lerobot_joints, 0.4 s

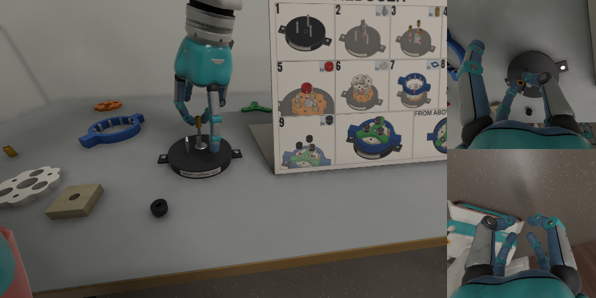R joints -12 52 -101 77 -41 -33 -24, -155 -411 451, -2 0 -100, -89 45 1, 30, tips 0 -22 123, 21 0 123, 0 22 123, -21 0 123. L joints 83 60 -83 128 -96 93 57, 354 245 892, 3 27 -96, 87 -47 -11, 6, tips 0 9 122, 76 0 122, 0 -10 124, -76 0 121. Torso joints 405. Base. Head 34 34. Camera 150 50 1015, 68 47 -57, 56 -83 0
{"right_j1.pos": -11.5, "right_j2.pos": 51.6, "right_j3.pos": -101.1, "right_j4.pos": 76.5, "right_j5.pos": -40.6, "right_j6.pos": -33.4, "right_j7.pos": -24.1, "right_grip.pos": 24, "right_thumb_x.pos": 0.0, "right_thumb_y.pos": -21.9, "right_thumb_z.pos": 123.3, "right_index_x.pos": 21.1, "right_index_y.pos": 0.0, "right_index_z.pos": 122.9, "right_middle_x.pos": 0.0, "right_middle_y.pos": 21.5, "right_middle_z.pos": 123.0, "right_ring_x.pos": -21.1, "right_ring_y.pos": 0.0, "right_ring_z.pos": 122.9, "left_j1.pos": 83.3, "left_j2.pos": 59.8, "left_j3.pos": -82.9, "left_j4.pos": 128.2, "left_j5.pos": -95.8, "left_j6.pos": 93.0, "left_j7.pos": 56.6, "left_grip.pos": 5, "left_thumb_x.pos": 0.0, "left_thumb_y.pos": 9.0, "left_thumb_z.pos": 122.4, "left_index_x.pos": 75.6, "left_index_y.pos": 0.0, "left_index_z.pos": 121.7, "left_middle_x.pos": 0.0, "left_middle_y.pos": -10.4, "left_middle_z.pos": 123.9, "left_ring_x.pos": -75.6, "left_ring_y.pos": 0.0, "left_ring_z.pos": 121.5, "t1.pos": 404.9, "forward.pos": 0.0, "left.pos": 0.0, "turn_left.pos": 0.0, "pan.pos": 34.4, "tilt.pos": 34.4}

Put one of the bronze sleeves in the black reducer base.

{"right_j1.pos": -11.5, "right_j2.pos": 51.6, "right_j3.pos": -101.1, "right_j4.pos": 76.5, "right_j5.pos": -40.6, "right_j6.pos": -33.4, "right_j7.pos": -24.0, "right_grip.pos": 24, "right_thumb_x.pos": 0.0, "right_thumb_y.pos": -22.0, "right_thumb_z.pos": 123.3, "right_index_x.pos": 21.4, "right_index_y.pos": 0.0, "right_index_z.pos": 123.3, "right_middle_x.pos": 0.0, "right_middle_y.pos": 21.4, "right_middle_z.pos": 123.7, "right_ring_x.pos": -21.4, "right_ring_y.pos": 0.0, "right_ring_z.pos": 123.3, "left_j1.pos": 81.8, "left_j2.pos": 59.2, "left_j3.pos": -83.7, "left_j4.pos": 127.9, "left_j5.pos": -97.6, "left_j6.pos": 92.0, "left_j7.pos": 56.7, "left_grip.pos": 0, "left_thumb_x.pos": 0.0, "left_thumb_y.pos": -3.5, "left_thumb_z.pos": 114.9, "left_index_x.pos": 76.3, "left_index_y.pos": 0.0, "left_index_z.pos": 121.7, "left_middle_x.pos": 0.0, "left_middle_y.pos": 5.6, "left_middle_z.pos": 114.9, "left_ring_x.pos": -75.3, "left_ring_y.pos": 0.0, "left_ring_z.pos": 121.6, "t1.pos": 404.9, "forward.pos": -0.2, "left.pos": 0.0, "turn_left.pos": 0.0, "pan.pos": 34.3, "tilt.pos": 34.4}
